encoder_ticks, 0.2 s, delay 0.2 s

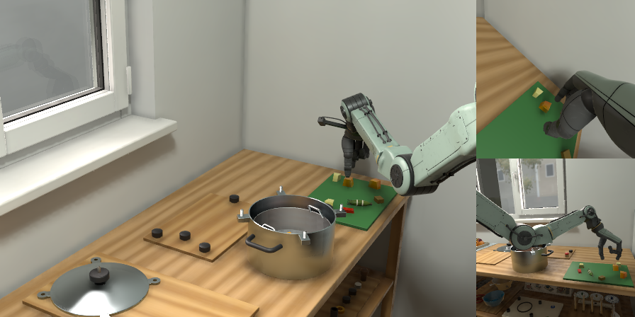R joints 26 40 67 -21 -78 36, 714 -377 866, -1 1 -100, 45 -89 -1, 36, tips 19 18 149, 20 94 150, 8 52 89, -13 48 79. Torso joints 604. Base. Camera -448 1210 1662, 67 -64 -37, -68 -73 2
2348,2503,2814,1806,1162,2456,36,19,18,149,20,94,150,8,52,89,-13,48,79,604,0,0,2048

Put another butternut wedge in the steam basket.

2360,2533,2739,1795,1209,2479,36,19,18,149,19,93,149,8,53,89,-13,48,79,604,0,0,2048
